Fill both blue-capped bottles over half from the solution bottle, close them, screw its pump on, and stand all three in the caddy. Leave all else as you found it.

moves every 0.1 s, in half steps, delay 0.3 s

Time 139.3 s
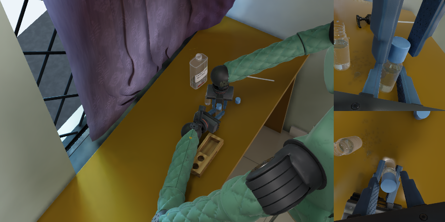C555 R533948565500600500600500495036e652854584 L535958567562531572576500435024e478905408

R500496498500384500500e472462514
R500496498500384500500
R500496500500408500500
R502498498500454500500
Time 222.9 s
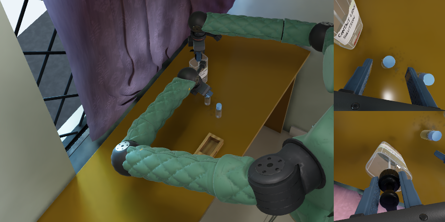C555 R512919614500600500502500400031e635859580 L519939581536587535571500429056e450857449

L507516505
hold
hold
L502496498500500500460
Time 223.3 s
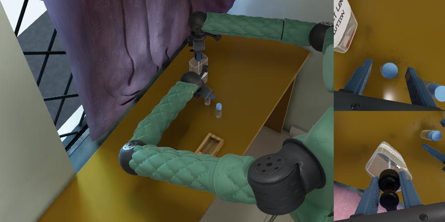C555 R512919614500600500502500400031e635859580 L522949583536587535570500429056e455862453

L502496498500500500460
L502496498500500500460
L502496498500500500460
L500498498500500502477
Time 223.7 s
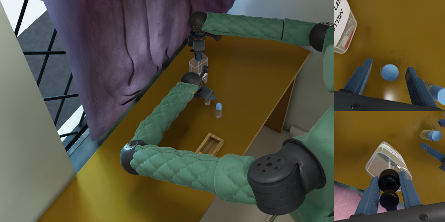C555 R512919614500600500502500400031e635859580 L522949584536587535570500429056e455862453

hold
L501498496500500500500
hold
hold
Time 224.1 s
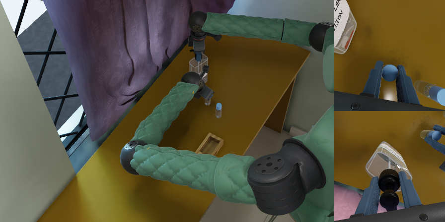C555 R512919614500600500502500400031e635859580 L522949584535587535570500429022e455862453

L500498498
hold
L500494498
L502476498
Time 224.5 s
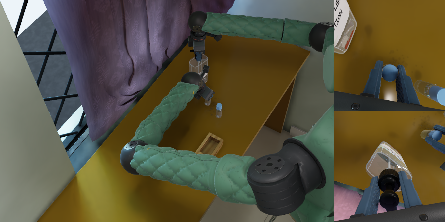C555 R512919614500600500502500400031e635859580 L522949584535587535570500429022e455862453

L501452496
L497426482
L494412462500498500500e465462479
Re480496499 L490428431500494500500e455468454
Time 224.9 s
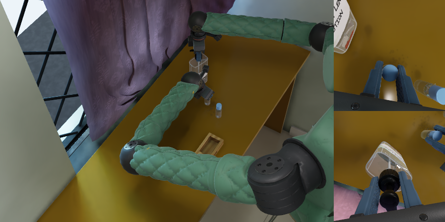C555 R512919614500600500502500400031e635859580 L522948584536587535570500429022e455862453

L486458405500492500500e456482432
L484484389500492498500
L485496383500494498500
L485502387500494500500
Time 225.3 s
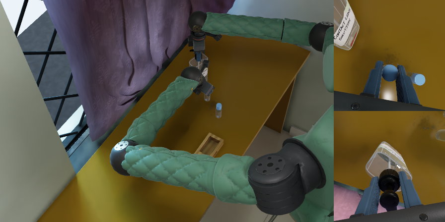C555 R512919614500600500502500400031e635858580 L521933576534587536572501430022e447854447

L485502387500492500500
L485502387500492500500
L485502387498492500500e477490410
L485500387498492500500e479486410
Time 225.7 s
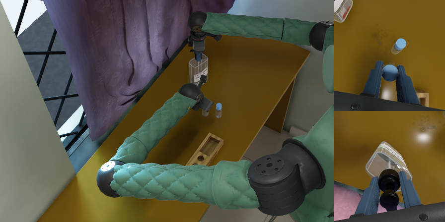C555 R512919613500600500502500400031e635858580 L518931553532587538575501434022e438853426

L485500387500492498500e484486407
L487502387500492498500e488486403
L489502399500494500500e491484414
L493510422500494500500
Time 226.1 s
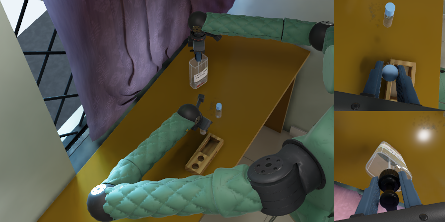C555 R512919613500600500502500400031e635858580 L514932530530587540579501439022e433851405

L497516454
L501512482
hold
hold
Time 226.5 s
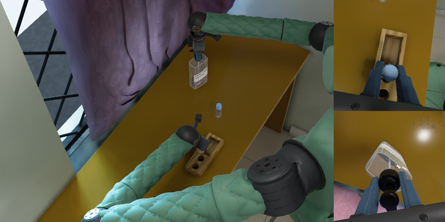C555 R511919613500600500502500400031e634858580 L512933509528586542582500443022e431849385

hold
hold
hold
hold
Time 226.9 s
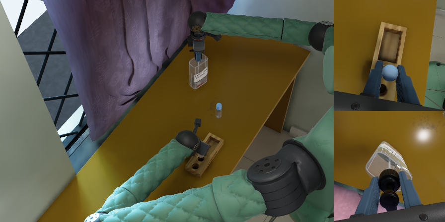C555 R511919613500600500502500400031e634858580 L511935507528586542583500444022e431849383

hold
hold
L504512499
L502524500498500502500
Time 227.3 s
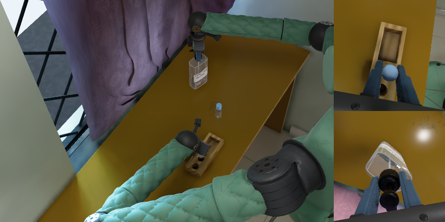C555 R511919613500600500502500400031e634858580 L511935507528586542583500444022e431849383

L502528500
L502524500
L502524498
L504526497
